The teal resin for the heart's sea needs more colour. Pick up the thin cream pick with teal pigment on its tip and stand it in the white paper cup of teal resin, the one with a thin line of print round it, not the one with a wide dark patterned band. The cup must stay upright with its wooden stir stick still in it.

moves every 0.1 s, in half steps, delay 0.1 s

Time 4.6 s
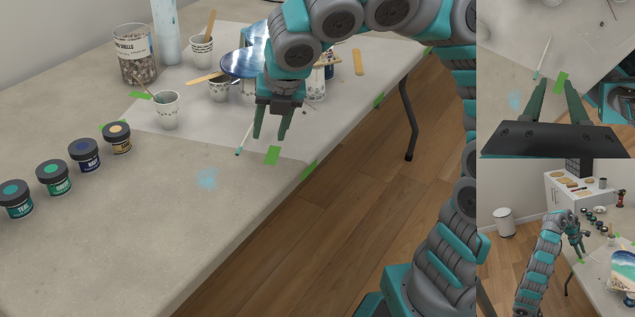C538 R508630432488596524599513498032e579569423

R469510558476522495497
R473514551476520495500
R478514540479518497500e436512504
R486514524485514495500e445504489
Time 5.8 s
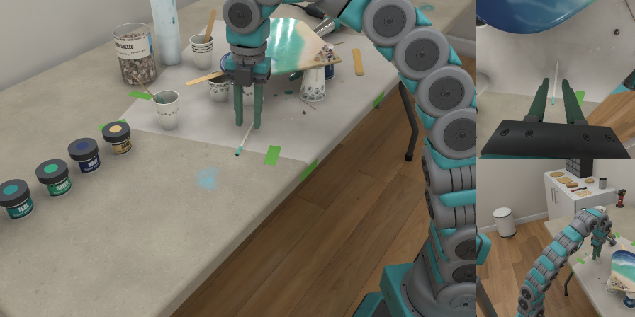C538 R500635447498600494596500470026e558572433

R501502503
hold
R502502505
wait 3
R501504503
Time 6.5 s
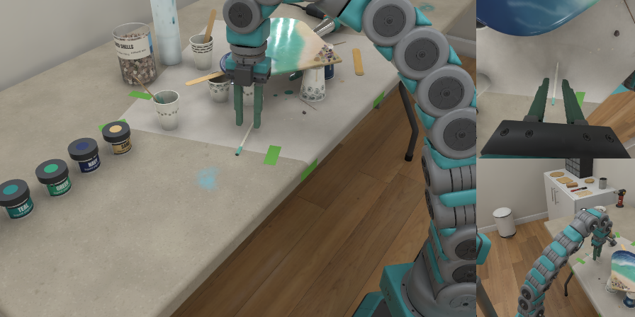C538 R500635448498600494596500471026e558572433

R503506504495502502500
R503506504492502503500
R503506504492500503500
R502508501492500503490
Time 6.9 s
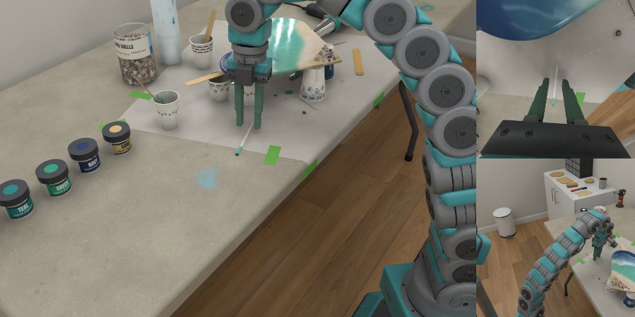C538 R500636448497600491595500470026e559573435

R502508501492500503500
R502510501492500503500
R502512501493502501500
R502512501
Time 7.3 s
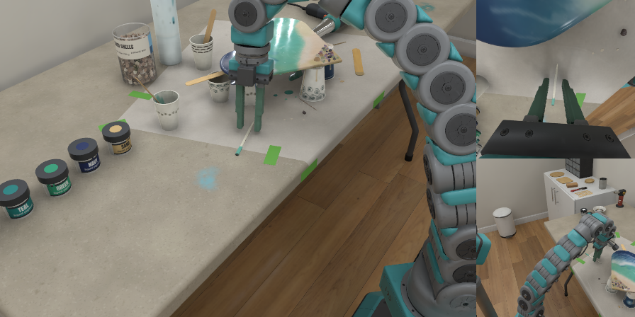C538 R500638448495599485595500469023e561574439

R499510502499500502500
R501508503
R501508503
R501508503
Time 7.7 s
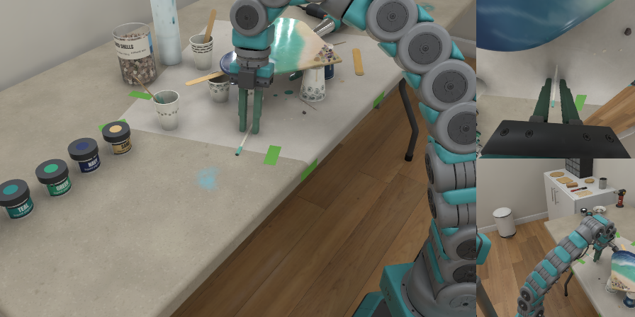C538 R500639448494599484595500469016e562575440

R501502503
hold
hold
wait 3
R501502503500500500490
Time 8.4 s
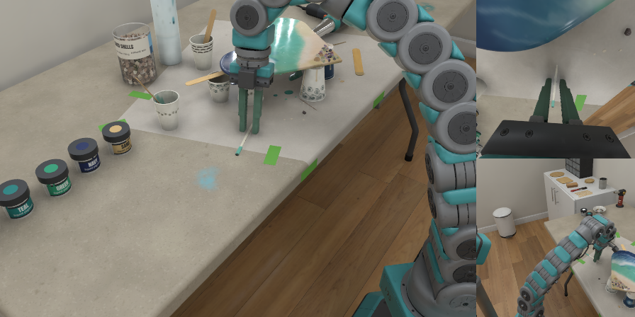C538 R500639448494599484595500469016e562575440

hold
hold
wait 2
R499502502
R499502502500500500497
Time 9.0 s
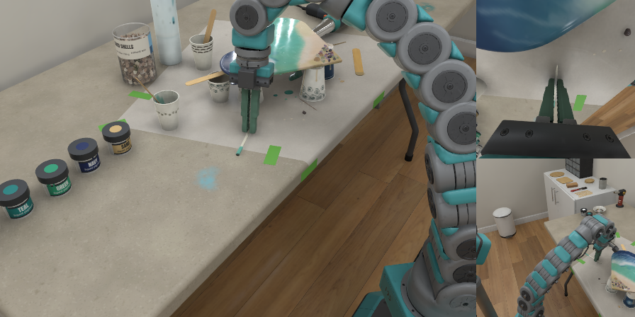C538 R500639448495599484595500469005e561575440

hold
R502502501
R502502501499500502506
hold
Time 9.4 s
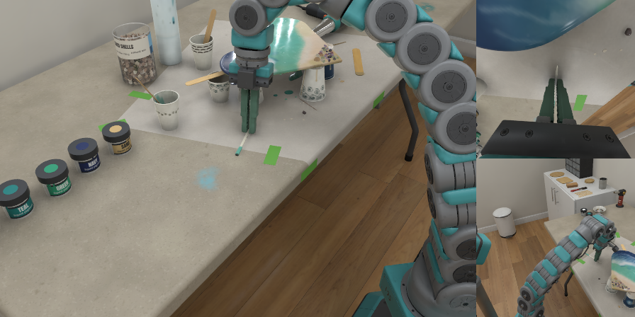C538 R500639448495599484595500469004e561575440

R501502503498500499500
hold
hold
hold
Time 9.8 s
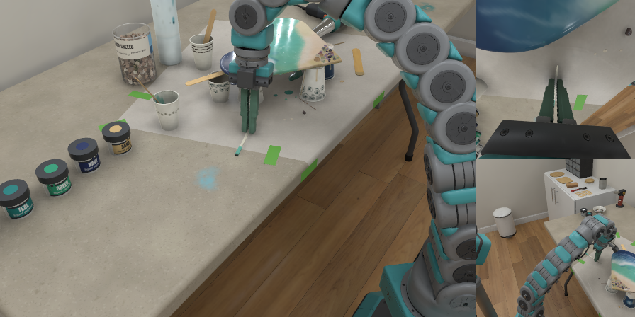C538 R500639448495598483595500469005e561575440

hold
R500494504505498503500
R499486506512494503500
R495476506518492504500
R489470508522490506500
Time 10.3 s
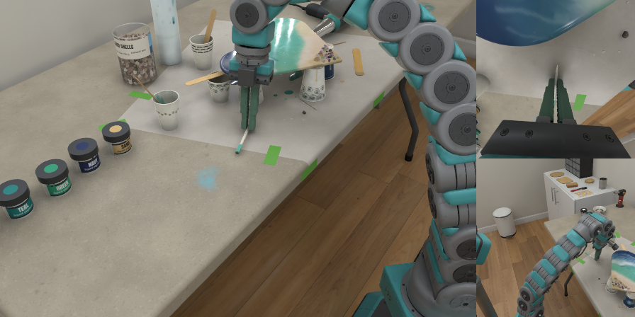C538 R499637448493599489596503472005e562574438

R483466512527488509500
R480462515529486510500
R476462513531484510500
R472464513531484510500
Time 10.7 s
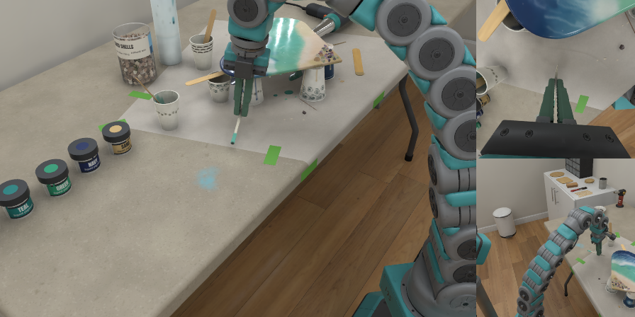C538 R496630450489599506597512481005e562570429

R467462513531486510500
R466462515531486509500
R466464515531486509500
R464464514531486510500
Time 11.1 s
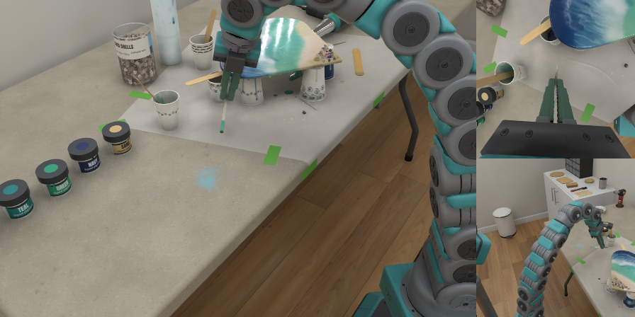C538 R488620453480593530598522499005e561567419

R463462513531486510500
R463462513531486509500
R465466512528486507500
R471472510523488507500
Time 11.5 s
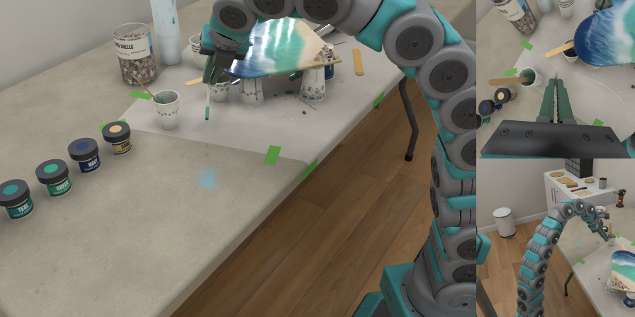C538 R479612455471583548596525515005e560567411

R476478508519490507500
R486486506513494504500
R493494505
R498500504502498501500
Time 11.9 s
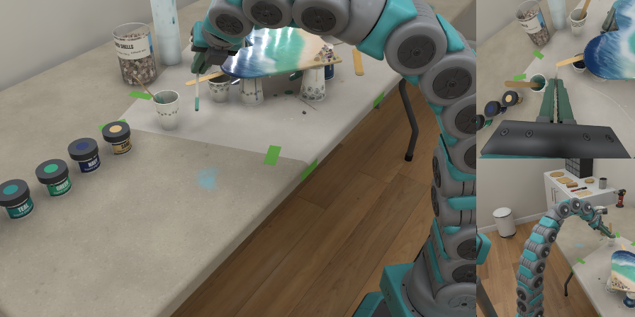C538 R475607457465575556594526524005e559567407

hold
hold
R494494504506498501500
R484486506514494503500
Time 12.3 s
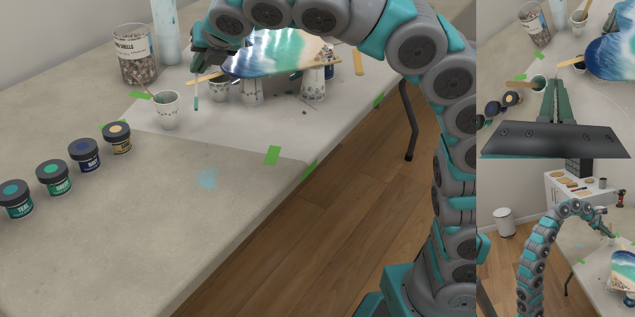C538 R474607457464574556593526525005e560567406

R476478508522488506500
R471472510526486506500
R466468510530484508500
R463472508531484509500
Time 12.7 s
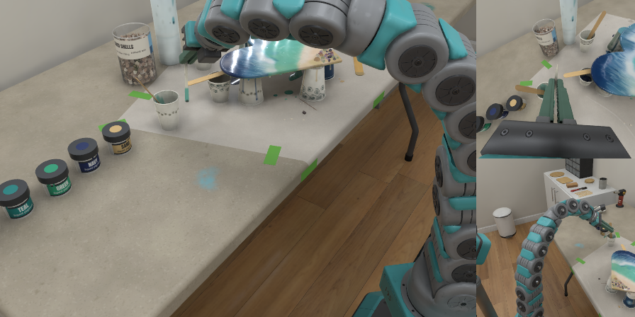C538 R469602458458565563591524535005e559568403

R464478509532484507500
R464484509530484506500
R467490508530482506500
R470498507531482504500
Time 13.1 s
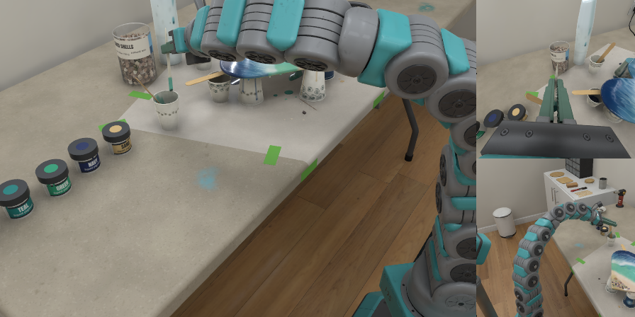C538 R460597460447545572584516552005e559571398

R478504505530484503500
R486514502525486503500
R495518502514492503500
R501524503
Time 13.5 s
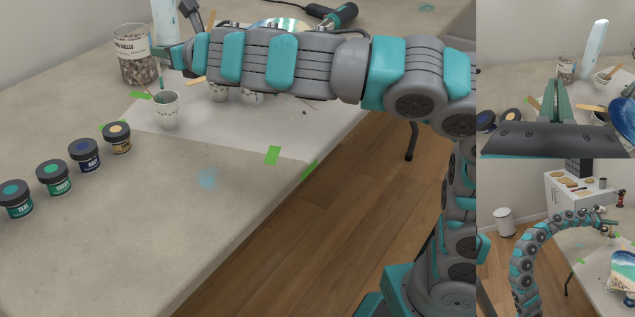C538 R455598460438528573577506563005e559576392

R502526501500498500500
R502528501
R501530503
R497534505
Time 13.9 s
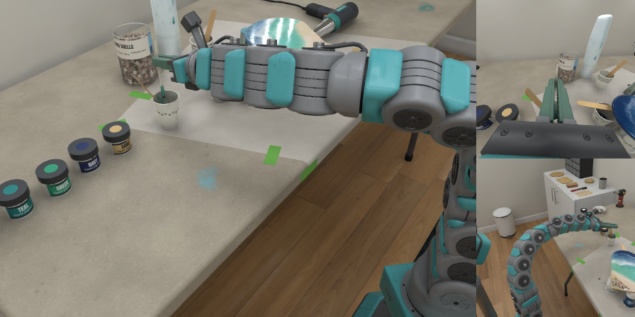C538 R455603460437527573577505564005e558578389

R496534505
R496532503
R502532501
R503532499
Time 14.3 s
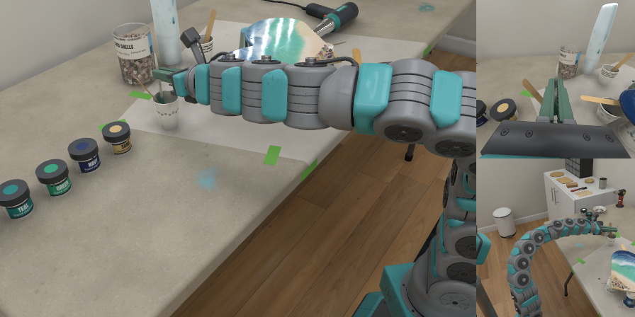C538 R454611460437527573577505564005e556582387

R503530499
R502528501
R502522501
R502514501
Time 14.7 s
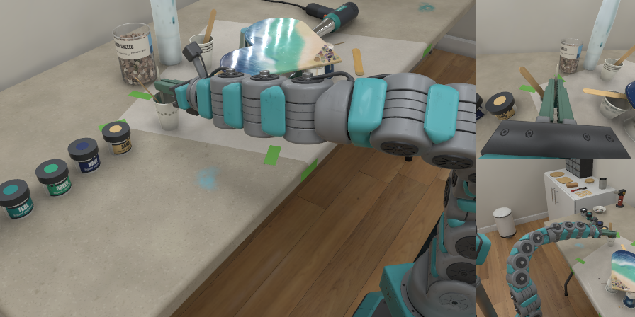C538 R454617460437528573577505564005e554585384

hold
R501502503
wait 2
R501502503500500500510
R504502502
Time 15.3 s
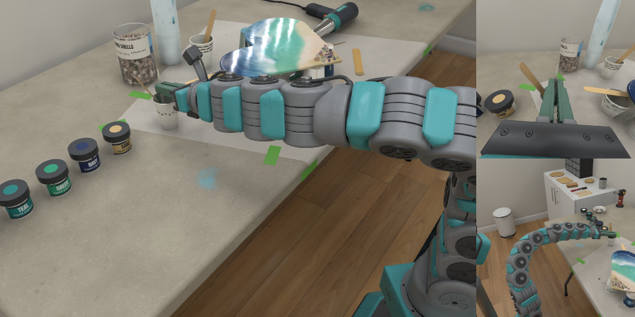C538 R454618459437528573577505564005e554586384

R508496497
R514490489
R521484479
R528478469500500500518
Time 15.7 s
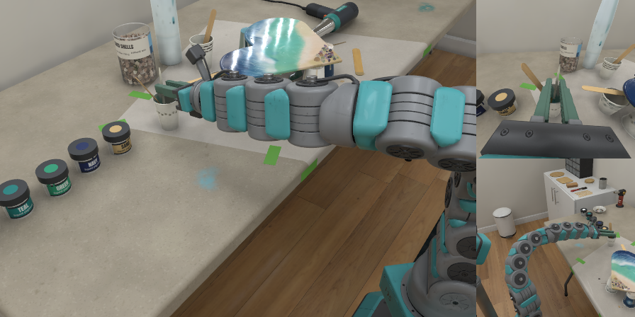C538 R457616457437528573576505564015e556586383

R536470462
R541462458500500500522
R540458459
R535462466
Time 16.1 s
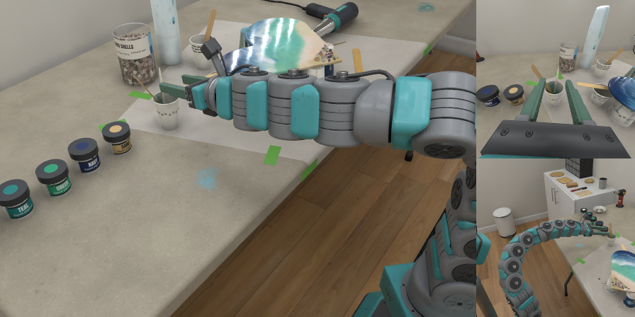C538 R464609448437527573576505565045e566582378

R527468473
R520472481
R511484492
hold
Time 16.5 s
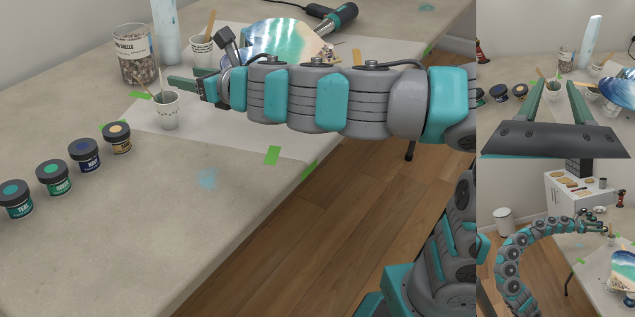C538 R469603443437527573576505564045e574578376

hold
hold
hold
hold
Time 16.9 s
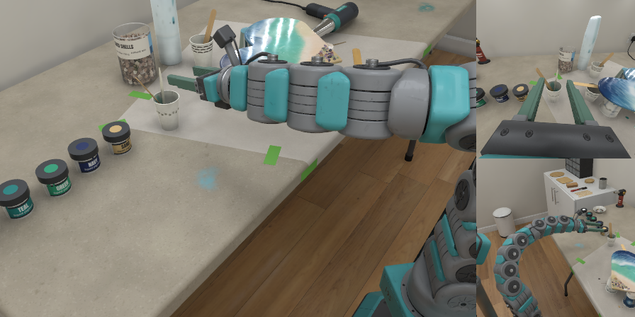C538 R469602442437527573576505564045e574578376

hold
hold
hold
hold
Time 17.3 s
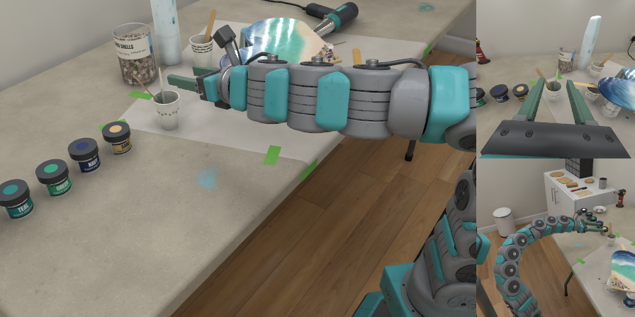C538 R469602442437527573576505564045e574578376

done
